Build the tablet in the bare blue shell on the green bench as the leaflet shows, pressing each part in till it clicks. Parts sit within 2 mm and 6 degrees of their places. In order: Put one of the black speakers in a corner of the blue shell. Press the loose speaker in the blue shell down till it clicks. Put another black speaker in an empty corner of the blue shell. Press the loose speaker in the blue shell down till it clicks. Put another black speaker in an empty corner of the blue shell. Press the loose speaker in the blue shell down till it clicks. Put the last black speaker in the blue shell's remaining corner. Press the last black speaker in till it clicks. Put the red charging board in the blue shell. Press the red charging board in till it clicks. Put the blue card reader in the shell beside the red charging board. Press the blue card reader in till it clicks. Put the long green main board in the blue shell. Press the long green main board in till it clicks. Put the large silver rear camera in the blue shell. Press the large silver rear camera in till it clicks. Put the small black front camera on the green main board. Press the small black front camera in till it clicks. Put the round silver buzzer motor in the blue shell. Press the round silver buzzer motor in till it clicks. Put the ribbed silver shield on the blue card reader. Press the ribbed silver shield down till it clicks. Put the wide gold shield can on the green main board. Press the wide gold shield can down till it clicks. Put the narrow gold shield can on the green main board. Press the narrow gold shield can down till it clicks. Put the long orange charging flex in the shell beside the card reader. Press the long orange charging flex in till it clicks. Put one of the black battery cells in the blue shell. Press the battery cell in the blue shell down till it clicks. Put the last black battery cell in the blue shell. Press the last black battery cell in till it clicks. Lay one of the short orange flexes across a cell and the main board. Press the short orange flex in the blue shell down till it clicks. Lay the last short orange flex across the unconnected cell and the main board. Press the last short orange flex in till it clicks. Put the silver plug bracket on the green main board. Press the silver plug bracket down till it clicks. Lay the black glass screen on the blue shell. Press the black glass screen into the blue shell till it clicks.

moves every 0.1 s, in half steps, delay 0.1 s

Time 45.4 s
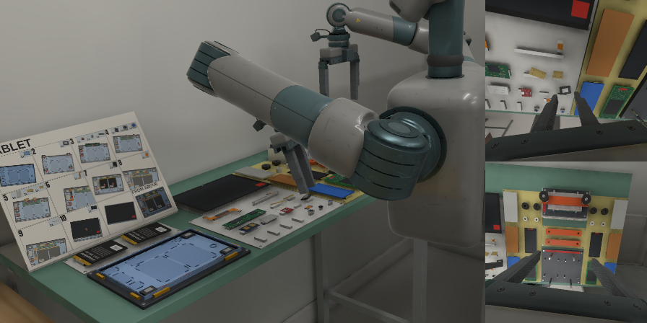C517 R574588678500600500576500565128e653548662 L538630600527595486547500588042e487535537

L496510501
L489522502
L489528502
L494526501
L498518500
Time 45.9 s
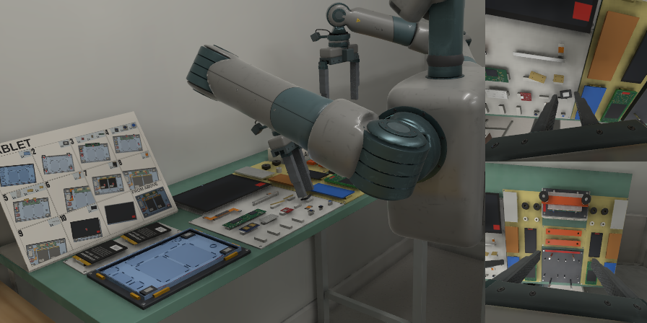C517 R574588679500600500576500565128e653548662 L536633601527595486547500588042e487538537

L500510498
L500504498
hold
hold
L500498498500500500477
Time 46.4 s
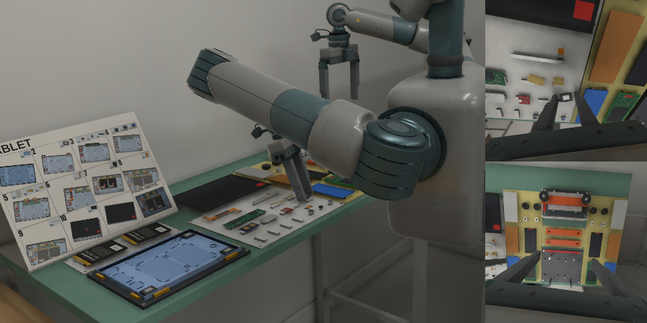C517 R574588678500600500576500565128e653548662 L536635601527595486547500588042e487539538

hold
hold
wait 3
L499478496
L497458493
L486450487502500502500
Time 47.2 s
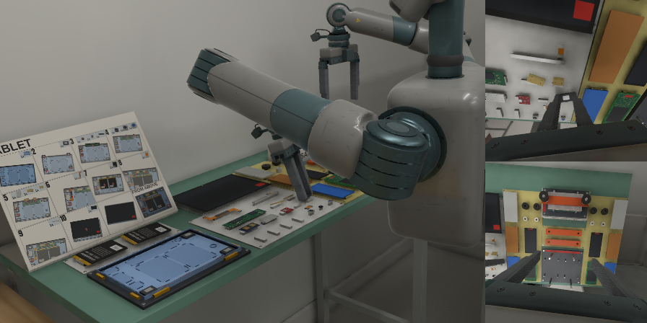C517 R574588679500600500576500565128e653548662 L536634601527595486547500588029e487538537

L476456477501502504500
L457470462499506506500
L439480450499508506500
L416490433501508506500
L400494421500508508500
